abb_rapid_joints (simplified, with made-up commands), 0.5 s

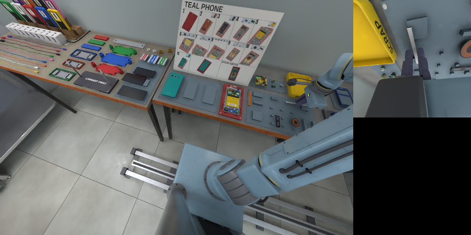R joints 41 25 15 102 -26 59 51, 490 -248 850, 3 -5 -100, -100 -4 -3, 11. Torso joints 342. Base. Camera 1 204 1310, 44 14 -89, 31 -95 0
MoveAbsJ [40.6,25.3,15.2,102.4,-26.3,59.2,51.2], v10, fine, tool0;
g_MoveTo 10.7;
Set_torso [342.3];
Set_base [0.0,0.0,0.0];

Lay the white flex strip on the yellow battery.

MoveAbsJ [40.5,25.6,15.0,102.9,-26.1,58.1,51.8], v20, fine, tool0;
